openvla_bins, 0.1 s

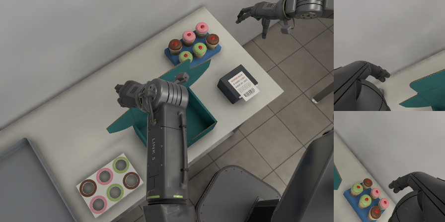R 281 -276 934, -12 37 92, -80 -58 13, 81, tips 13 -11 103, 20 89 104, 5 90 105, -9 34 56, -18 32 50. L -76 -27 744, 0 33 94, 83 52 -18, 81, tips 13 11 103, 20 -89 104, 5 -90 105, -9 -34 56, -18 -33 50. Base. Camera 1139, 1 -33 -94

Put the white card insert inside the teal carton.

119 119 144 129 124 126 255 128 128 128 128 128 128 128 128 128 128 128 128 128 128 128 128 128 128 128 128 128 255 128 128 128 128 128 128 128 128 128 128 128 128 128 128 128 128 128 128
